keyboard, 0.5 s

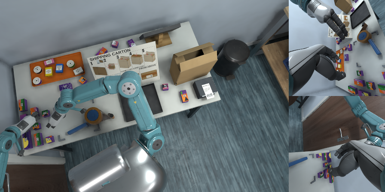R -449 1094 220, -30 93 22, -60 0 -80, 47, tips 15 16 124, 21 78 125, 4 79 125. L -580 1091 199, -30 93 22, -60 0 -80, 48, tips 15 -16 124, 22 -78 126, 5 -79 125. Base. Camera 2226, -1 96 30, 100 1 0

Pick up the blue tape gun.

R> d7 f44 w1 q11 l4 x15 thumb 1 15 -2 index 0 -10 -1 middle 0 -5 -1 L> x1 B 0 1 0.0
